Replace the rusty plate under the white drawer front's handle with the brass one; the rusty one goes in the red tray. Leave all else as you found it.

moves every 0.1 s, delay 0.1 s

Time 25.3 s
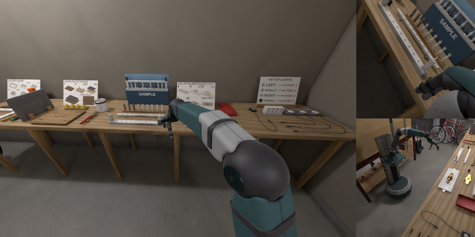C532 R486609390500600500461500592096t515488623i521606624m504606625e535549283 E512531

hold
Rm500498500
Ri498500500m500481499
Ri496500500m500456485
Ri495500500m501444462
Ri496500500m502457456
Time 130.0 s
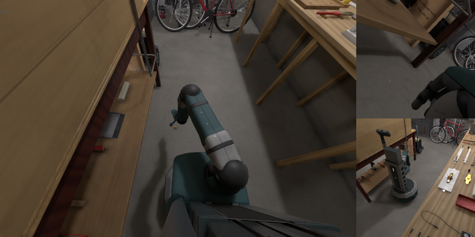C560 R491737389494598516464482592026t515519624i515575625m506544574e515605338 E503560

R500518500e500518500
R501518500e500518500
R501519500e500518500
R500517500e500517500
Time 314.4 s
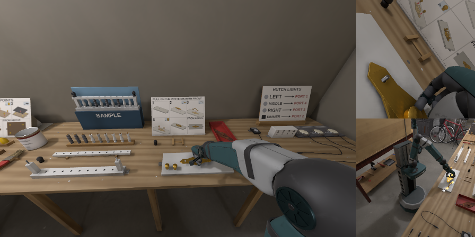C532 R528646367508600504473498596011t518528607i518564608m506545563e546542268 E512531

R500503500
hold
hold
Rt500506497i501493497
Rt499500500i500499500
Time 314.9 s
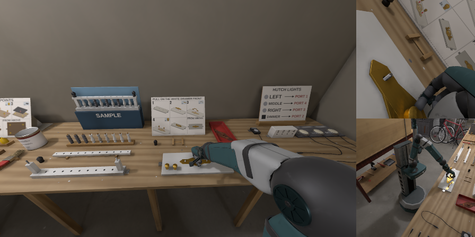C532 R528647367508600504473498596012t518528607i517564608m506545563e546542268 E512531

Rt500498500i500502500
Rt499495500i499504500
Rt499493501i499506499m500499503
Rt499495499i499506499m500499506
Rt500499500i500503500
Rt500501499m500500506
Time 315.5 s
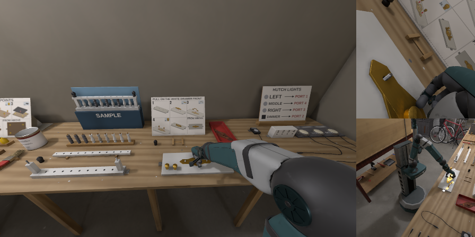C532 R528647367508600504473498596021t517521607i517571607m506544567e546542268 E512531

R501496500500501501500t500498499i500503500m500500506
R503488500500503502500
R505478500501506504500
R507469500501508505500t500499500
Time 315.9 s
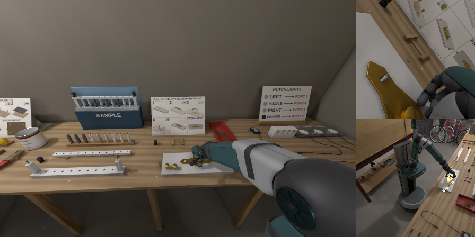C532 R528644367506600504476497597024t517520606i517574607m506544574e547541265 E512531

R507469500501508505500
R505475500501507504500
R503485500500504503500
R502494500
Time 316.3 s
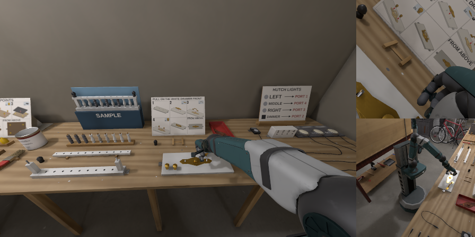C532 R530632367500600506487494599024t517520606i517574607m506544574e548540258 E512531

hold
R501500501500500500500
hold
R500500500t500499501i499501502m500500501
Rt500495509i499508511m499501512
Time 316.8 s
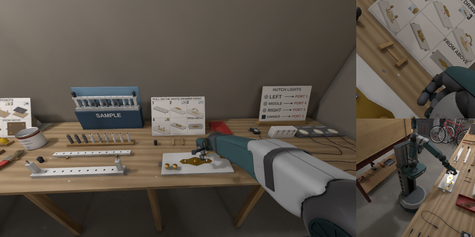C532 R531631367499600505488495599025t517520606i517574608m506544574e548540258 E512531

Rt501485516i501519517m498510532
Rt500475516i502524514m498538547
Rt499475509i505519507m498559539
Rt500483502m500546520
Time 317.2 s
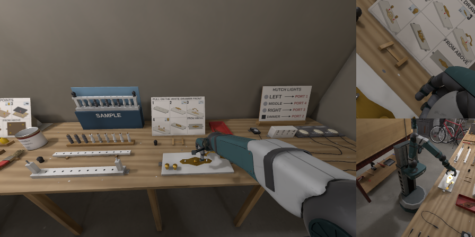C532 R531631367499600505488495599076t517496624i518600625m504575622e548540258 E512531

Rt498493499i503506499m500528502
Rt499496499m500513499
hold
R503500501500501500500t499514501i500491500m500488500
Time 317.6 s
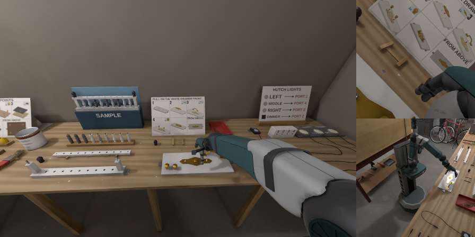C532 R531631367499600505488495599096t515488623i521604625m504605625e548540258 E512531

R509499504499504501500t500517501i500489500m500488500
R515498506499506502500i500488500m500488500
R518498507499506501500t500511500i501489500m500488500
R519498507499506501500t500514500i501488500m500488500
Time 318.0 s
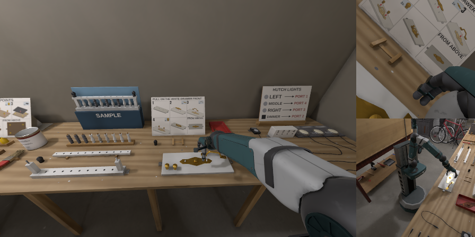C532 R536631370498600504495496600070t515505624i521590625m504591625e549541260 E512531

R519499507499507502500t500514500i500488500m500488500
R519499507499507502500t500512500i500488500m500488500
R519498507499506501500t500500499i500499500m500499500
R520498507499506501500t500506499i500495499m500497499
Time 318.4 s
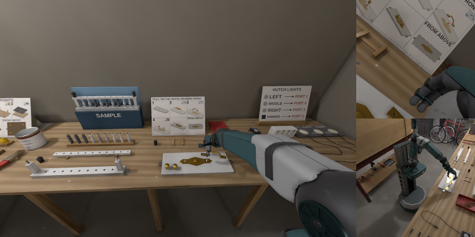C532 R544630373495600503505498600043t515519624i521576626m504577625e549541262 E512531

R520498507499506502500t500502500i500496500m500496500
R520498507499507502500i500495500m500495500
R519498507499506502500m500496501
R518501506499505501500t500507499i500496499m500498499
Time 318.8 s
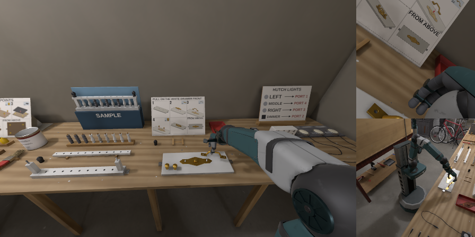C532 R551629376493600501515500599037t515521624i521573625m504573625e550541265 E512531

R514506504500504501500t500501500i500499500m500499500
R510509503500503501500t500499500
R505506501
hold
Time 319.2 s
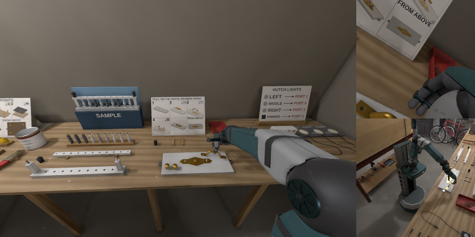C532 R555632377492600501519500598035t515522624i521572625m504573625e551542268 E512531

hold
hold
R500506501t500504500i500495500m500495500
R499512501
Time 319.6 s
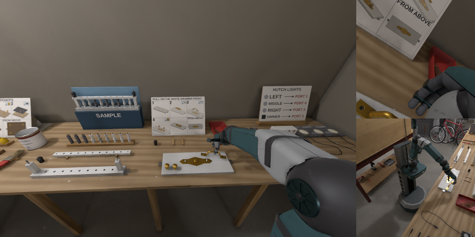C532 R555633377492600501519500598035t515522624i521571625m504572625e551542268 E512531

R499515501i500495500m500495500
R499513500t500503500i500496500m500495500
R500507499t500503500i500497500
R500502499t500503500
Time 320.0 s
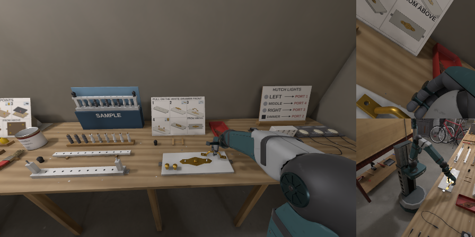C532 R555638377492600501519500598024t515526624i521565625m504565625e551543270 E512531

R500500500t500501500i500499500
Rt500503499i500497499m500498499
Rt500503500i500496500m500495500
Rt500503500i500496500
Ri500497501m500496501
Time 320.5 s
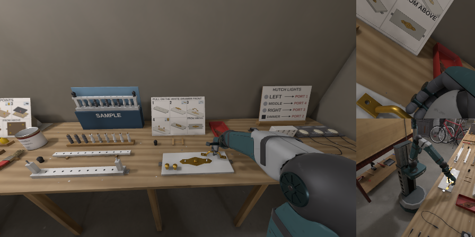C532 R555638377492600501519500598016t516530624i521561625m504561625e551543271 E512531

Rt500503500i500496500m500495500
Rt499503501i500495500m500495500
Rt499503501i500494500m500494500
Rt500504500i500495500m500494500
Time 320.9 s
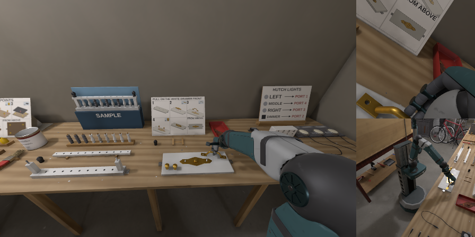C532 R555638377492600501519500598008t515532625i521556626m504555626e551543271 E512531

Rt500501500i500494500m500500499
Rt500506499i500498499m500498499
Rt501511497i499495497m500497498
Rt501515495i499493496m500495498
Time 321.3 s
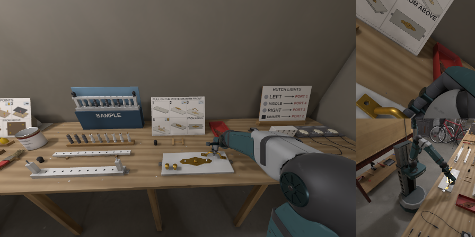C532 R555638377492600501519500598006t515533625i521555626m504555626e551543271 E512531

hold
Rt501514496i499490497m501494498
Rt501513496
hold
